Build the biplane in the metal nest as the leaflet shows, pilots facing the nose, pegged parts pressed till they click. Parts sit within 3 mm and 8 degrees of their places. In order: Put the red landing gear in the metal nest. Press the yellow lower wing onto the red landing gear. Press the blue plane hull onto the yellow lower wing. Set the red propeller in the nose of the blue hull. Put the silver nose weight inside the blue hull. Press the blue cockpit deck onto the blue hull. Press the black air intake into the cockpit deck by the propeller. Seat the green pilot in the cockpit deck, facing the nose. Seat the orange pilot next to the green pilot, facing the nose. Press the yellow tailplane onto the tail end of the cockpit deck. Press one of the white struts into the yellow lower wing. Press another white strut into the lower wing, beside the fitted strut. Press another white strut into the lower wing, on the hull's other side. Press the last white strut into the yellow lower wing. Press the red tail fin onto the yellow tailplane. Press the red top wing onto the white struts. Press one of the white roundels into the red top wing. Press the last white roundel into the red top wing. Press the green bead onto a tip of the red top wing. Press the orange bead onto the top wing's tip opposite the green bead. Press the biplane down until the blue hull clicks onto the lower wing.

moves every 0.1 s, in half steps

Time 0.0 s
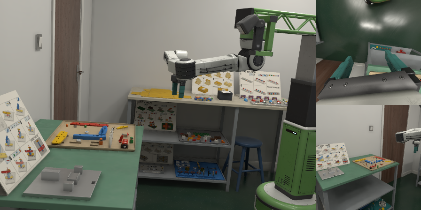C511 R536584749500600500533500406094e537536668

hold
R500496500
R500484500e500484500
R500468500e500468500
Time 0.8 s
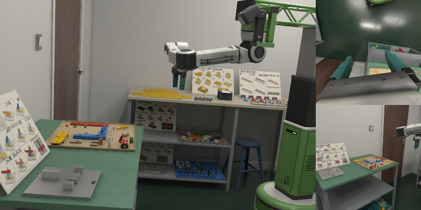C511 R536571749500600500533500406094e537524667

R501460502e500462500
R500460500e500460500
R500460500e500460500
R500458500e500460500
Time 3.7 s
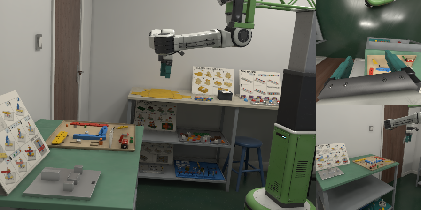C511 R513555737500600500525500403094e509507656

B537520485
B538521485
B539521485
B540522485
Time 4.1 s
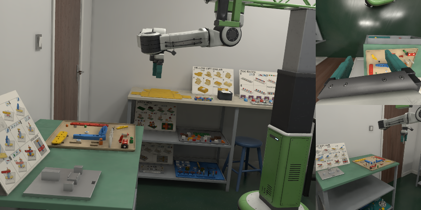C511 R501555731500600500520500402094e493507651

B540522484
B540522484
B540522484
B541522484
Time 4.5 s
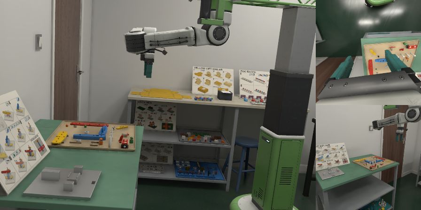C511 R488555726500600500516500401094e477507646

B540522485
B539522485
B539521485
B538521485
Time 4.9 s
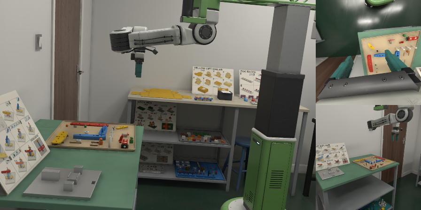C511 R475555722500600500511500401094e460507642

B536520485
B535519486
B534519487
B532518488
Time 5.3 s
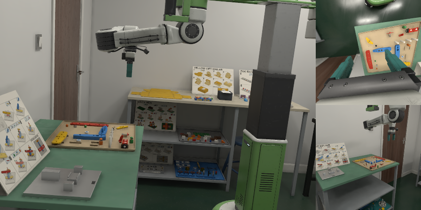C511 R463555718500600500507500400094e444507639

B529516489
B527515489
B526514490
B523513491
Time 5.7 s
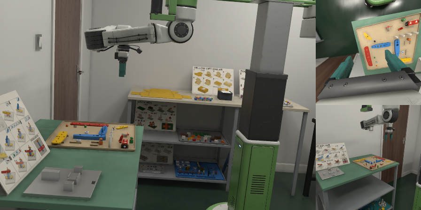C511 R454555716500600500504500400094e432507638

B520511492
B518510493
B515509494
B512507495
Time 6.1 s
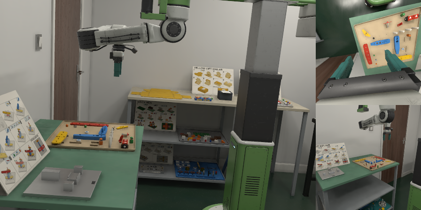C511 R449555714500600500502500400094e425507637

B510505496
B507504497
B504502499
hold
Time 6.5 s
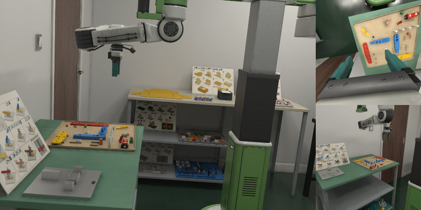C511 R447555714500600500501500400094e421507636

hold
hold
R500512497
R503528493
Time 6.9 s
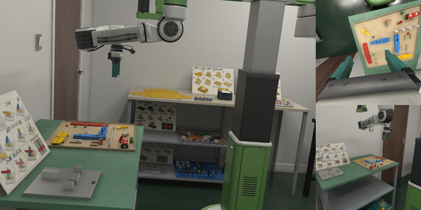C511 R447557714500600500501500400094e421507636

R508548477
R514562458
R522574435500498500500e515542432
R528574416e522540418
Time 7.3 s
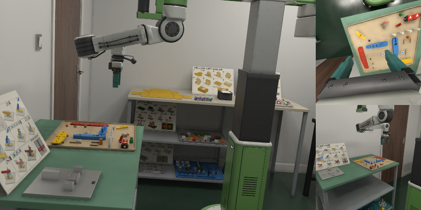C511 R450571703500600500502500400094e424515627

R531570406500498500500e528538403
R532564401500498500500e535534398
R532562401500498500500e541528396
R533562399e548522396
